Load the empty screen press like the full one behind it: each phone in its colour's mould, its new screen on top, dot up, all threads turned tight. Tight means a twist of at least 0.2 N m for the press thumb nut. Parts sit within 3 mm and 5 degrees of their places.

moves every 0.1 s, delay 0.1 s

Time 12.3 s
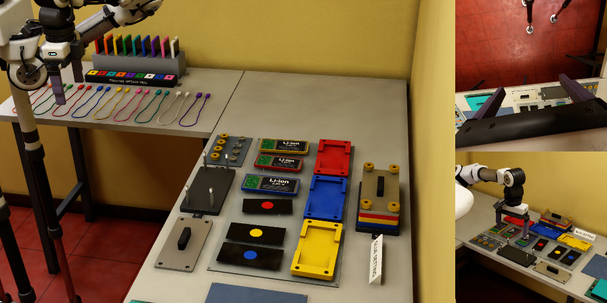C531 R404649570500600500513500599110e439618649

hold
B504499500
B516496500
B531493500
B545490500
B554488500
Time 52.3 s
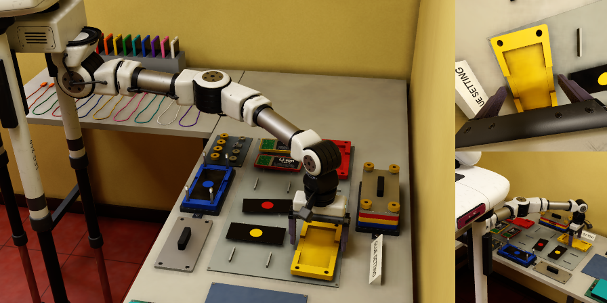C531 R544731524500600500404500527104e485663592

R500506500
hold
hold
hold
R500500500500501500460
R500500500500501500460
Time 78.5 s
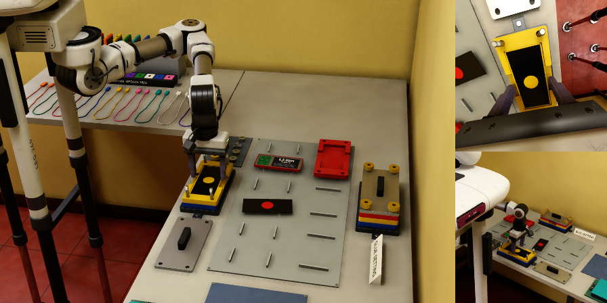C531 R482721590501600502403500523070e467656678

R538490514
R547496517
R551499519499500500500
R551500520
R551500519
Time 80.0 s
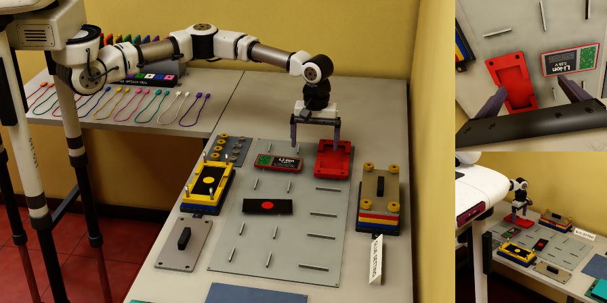C531 R558719619500600501403500523104e478656661

R532519511
R518521506
R507517501
R501509499
hold
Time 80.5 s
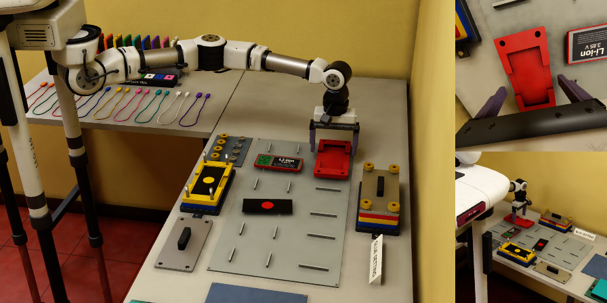C531 R566727621500600500402500522104e482661654

hold
R500500500
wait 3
R500503500
R500507500501500500500
R501511500
R501512500
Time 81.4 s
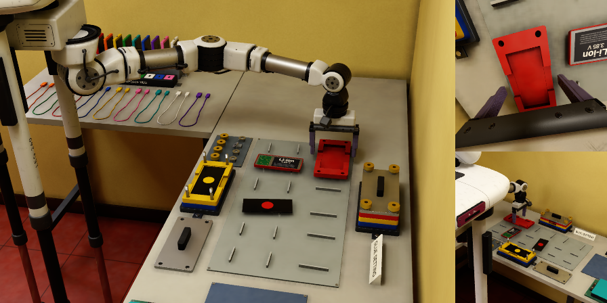C531 R567729621501600501402500522104e482662653

R500510500
R499506500
hold
R500501500
R500500500500500500460
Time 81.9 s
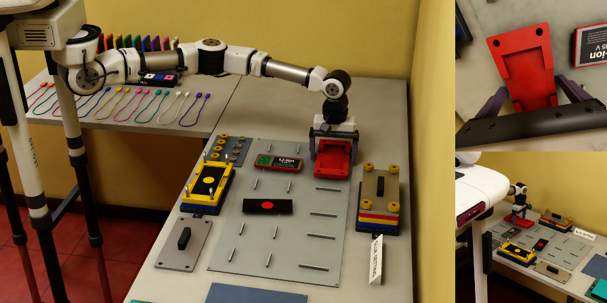C531 R567732622500600501402500522104e482663653

R500500500500500500460
R500500500500500500460
hold
R500500499500500500460
R500500499500500500490
R500500500500500500490
R500500500500500500490
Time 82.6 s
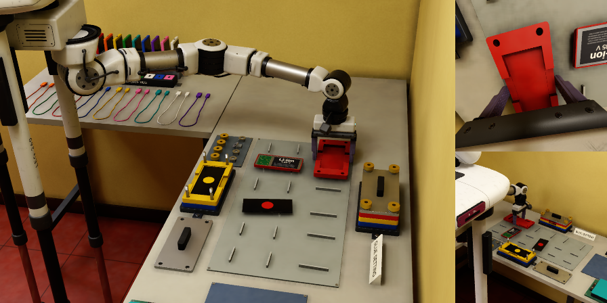C531 R567732621501600501402500522092e482663653

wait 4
R500494500
R498487499
R489479496
R477476492
R464480488
R455487483499501501500
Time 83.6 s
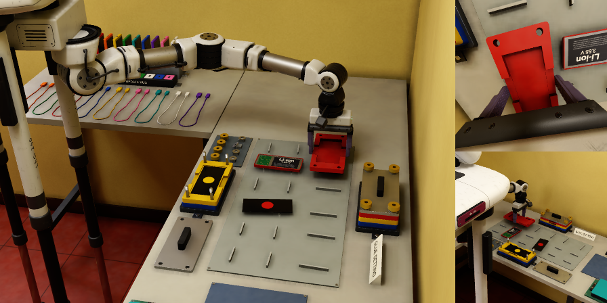C531 R560724619501600501402501522092e478658661

R450491481
R449491481
R448492481500500501500
R448492481
R449491481
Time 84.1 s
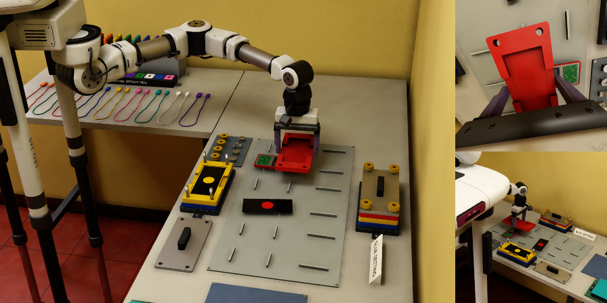C531 R535720610501600501403501523092e470655674

R449491481e488497514
R449491481
R449492481
R450491481
R449491480
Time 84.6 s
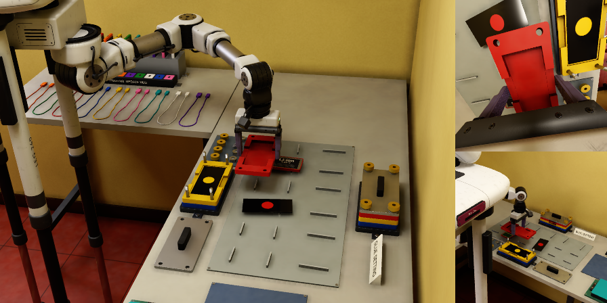C531 R509715600501600501403501523092e465652680

R449491481500501501500
R450492482
R455497483
R462502485
R477508491e504509496
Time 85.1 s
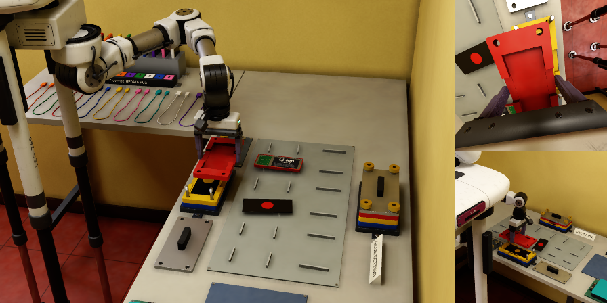C531 R484712591500600501403500523092e465650679

R491511496e502509499
R499509499
hold
hold
hold
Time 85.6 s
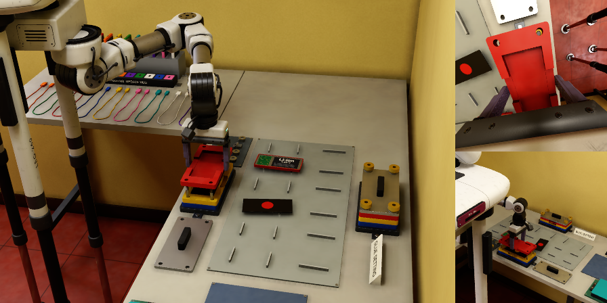C531 R480716590500600500403500523092e466652679

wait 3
R500500500
R500501501
R500503500
R500503500
R500504500
R500505500
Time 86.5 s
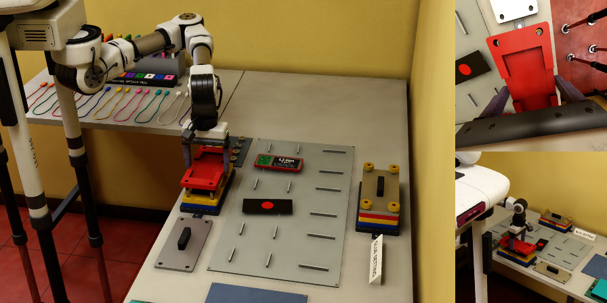C531 R480717590500600500403500523092e466653679

hold
hold
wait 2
R500504500
R500508500
R500513500
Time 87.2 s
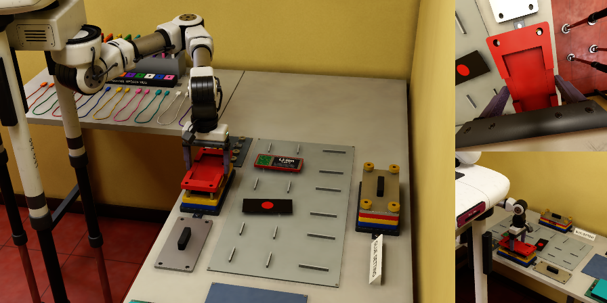C531 R480719590500600500403500523092e466654679

R500515500
R500512500
R500507500
hold
R500501500500500500510
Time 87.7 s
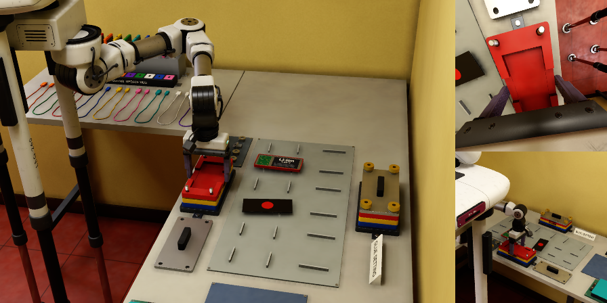C531 R480725590500600501403500523092e466657679

R500500500499500500508
hold
R500500500500500500500
hold
hold
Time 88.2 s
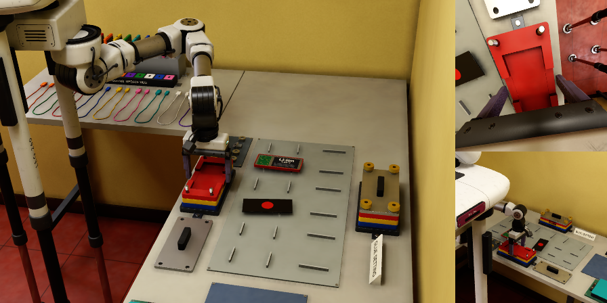C531 R480725590500600500403500523100e466657679

hold
hold
R500494500
R501489501500497500475
R510486506500487500500
R521487513500476500500
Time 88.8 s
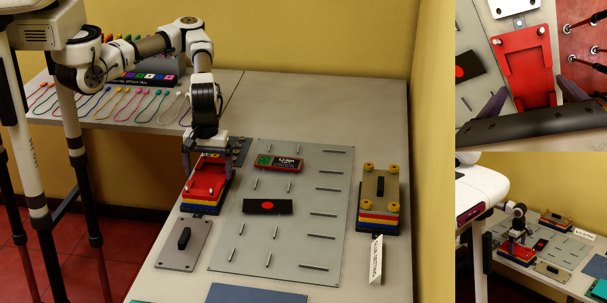C531 R481721591500600500401500516100e465655679

R532493520500468500500
R540500525500465500500e490504510
R544503527500464500500
R545504527500465500500
R545503527500465500500
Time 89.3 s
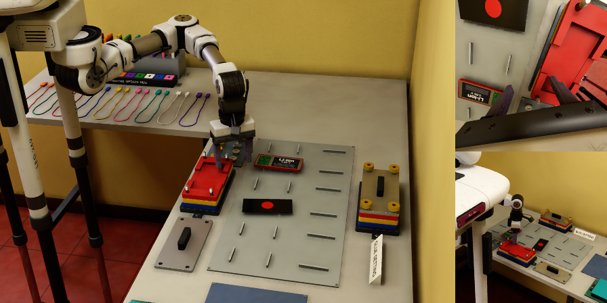C531 R502720603499600500410500456075e461655684

R544503527500464499500
R544503527500464499500
R543505526500465499500
R538509522500467500500
R529513517500470500500
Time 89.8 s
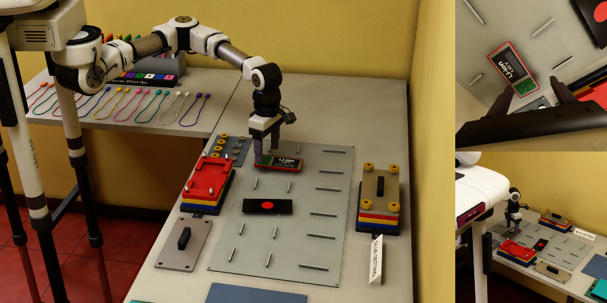C531 R524723616499600500454499411075e462657683

R516514509500480500500
R506513503501490499500
R501508500501496499500
hold
hold
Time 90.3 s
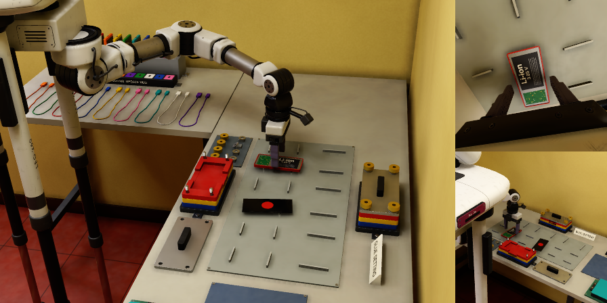C531 R528728619500600500473500404075e464659681

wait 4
R501504500
R502508500
R501509499499500500500e500510499
R500507499
hold
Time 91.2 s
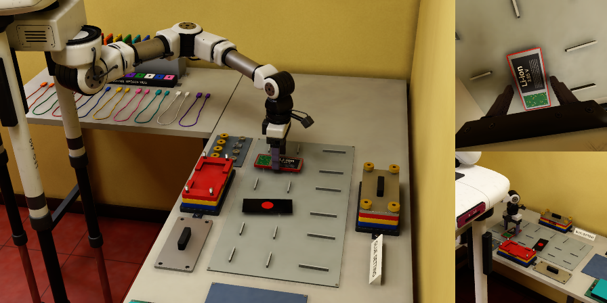C531 R528731618500600500472500404075e463662681

R500502500
hold
R500500500500500500460
R500500500500500500460
R500500500500500500460
hold
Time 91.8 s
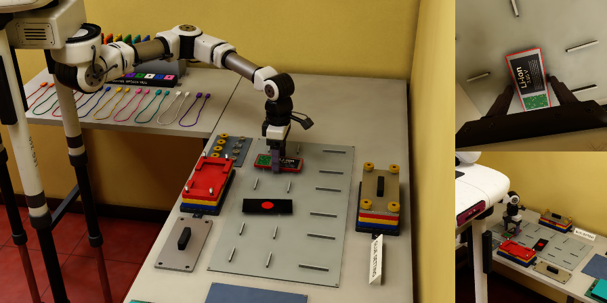C531 R528732618500600500472500404074e463662681

R500500500500500500460
R500500500500500500490
R500500500500500500490
R500500500500500500490
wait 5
R500494500
R500486500500502500500
R499474499501510501500
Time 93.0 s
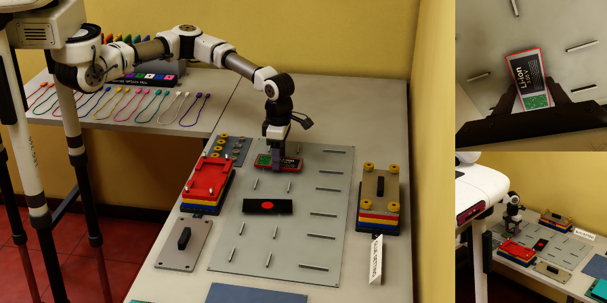C531 R528730618500600500472500404062e463661681

R495467498501519501500
R482469490501527501500
R468477483500532502500
R459485477500533502500
R455490475500532502500
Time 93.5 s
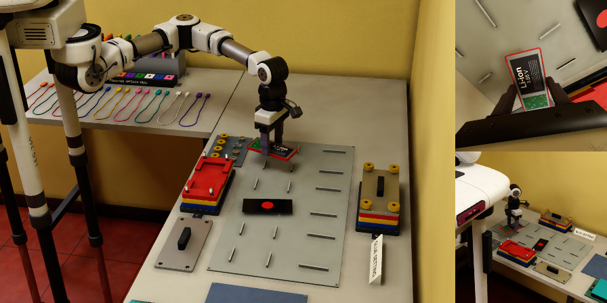C531 R519716613498600501435499424062e462653683

R454492473500532502500
R454492473500532502500
R453492473500532503500
R453493473500532503500e507499493
R454493474500532503500e509503492
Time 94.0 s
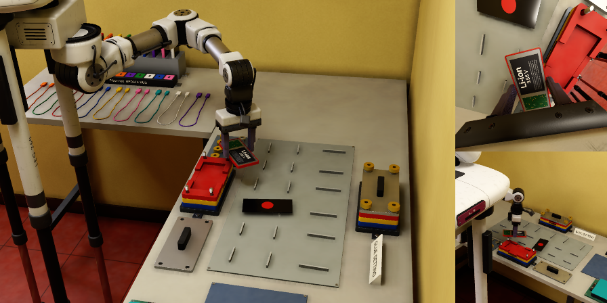C531 R495712600496600503404497472062e463651681

R457495475499531503500e511502488
R469507482499528502500e509506491
R482521489499524502500
R492523495499515502500
R498517498
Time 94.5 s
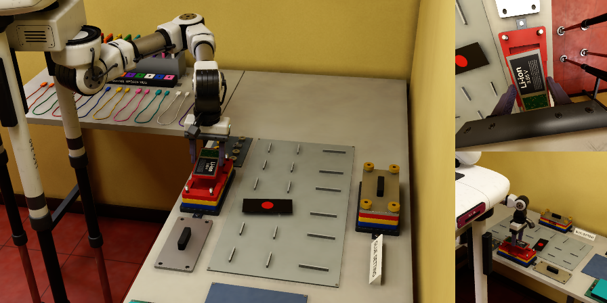C531 R479716591494600504403493521062e467655677

R500509500500501500500
hold
hold
hold
hold
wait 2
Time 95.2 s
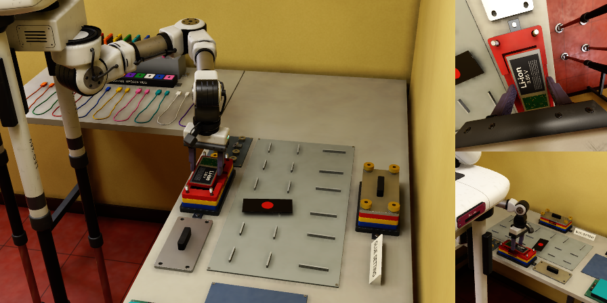C531 R479719590494600504403493524062e467656677

R501501500
R503503499
R503504498
R502503498
R501502497
R502501497
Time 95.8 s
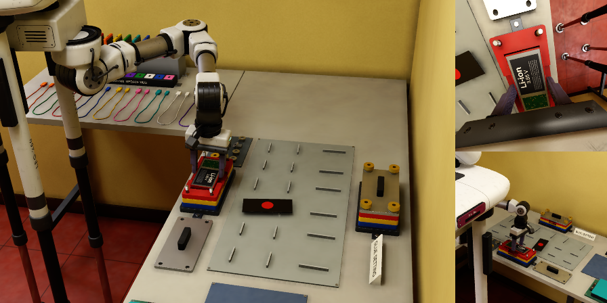C531 R480721590494600504403493524062e468657676

R501501497
R501502499499500499500
R500504500497500497500
R500505501496500495500
R499505502497500496500
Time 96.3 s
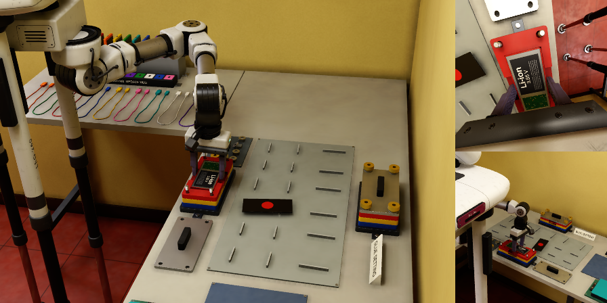C531 R480723589497600501403497523062e467658678

R499504502498500497500
R499503501
hold
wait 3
R500501500500500500510
R499501500500500500508
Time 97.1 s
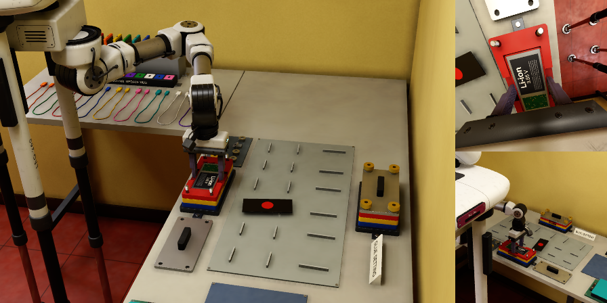C531 R480724590500600500403500524062e466659679

hold
R500501500
hold
hold
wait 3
R500494500
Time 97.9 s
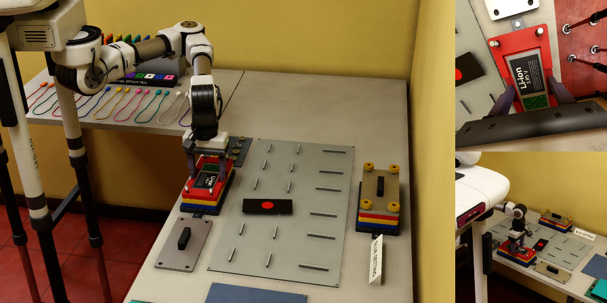C531 R480724590500600500403500524070e466659679

R501489500500497500500
R508486496500485500500
R516488491500472500500
R526495485500464500500
R532502482500461500500
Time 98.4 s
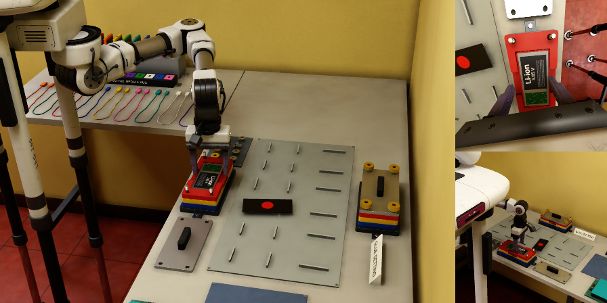C531 R484719587500600500400500497070e469656675

R535506480500460500500
R536506480500460500500
R536506480500461500500e516511476
R536505479500461500500
R536506479500460500500
